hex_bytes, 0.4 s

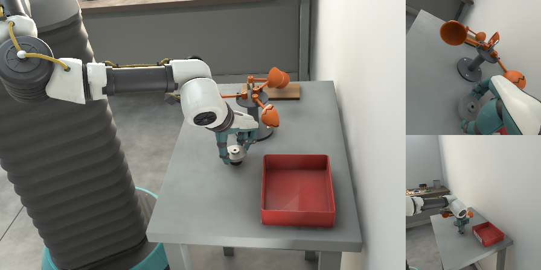R -1 598 741, -1 100 0, 64 0 77, 47, tips 15 15 125, 24 77 125, 6 77 125, -10 43 56, -22 42 51. Base. Camera 635, -8 59 80, 99 13 0

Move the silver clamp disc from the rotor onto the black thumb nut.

8027F987C800800800A9E800800800800800800800800800800800800800800800800800800
